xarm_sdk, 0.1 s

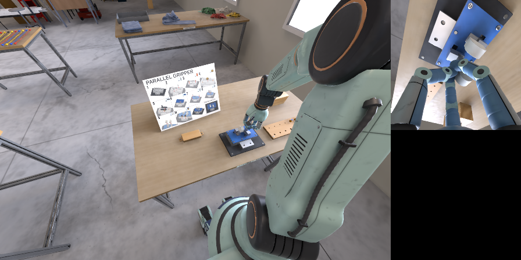R 342 -222 111, 1 -5 -100, 100 1 1, 2, tips 0 -4 141, 8 -8 144, -9 -8 145. Base. Camera 40 187 658, 55 -19 -81, -32 -95 0
arm.set_servo_cartesian([341.9, -222.4, 111.4, 179.5, 2.6, 90.4])
arm.set_gripper_position(15)
arm.move_thumb(0.0, -4.2, 141.1)
arm.move_index(8.4, -7.7, 143.7)
arm.move_middle(-8.7, -8.3, 144.6)
base.move(0.0, 0.0, 0.0)

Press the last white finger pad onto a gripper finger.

arm.set_servo_cartesian([345.0, -222.4, 112.7, 179.4, 2.7, 90.5])
arm.set_gripper_position(299)
arm.move_thumb(0.0, 16.8, 124.0)
arm.move_index(-31.6, -21.7, 102.7)
arm.move_middle(33.3, -22.3, 100.6)
base.move(-0.1, 0.2, 0.0)
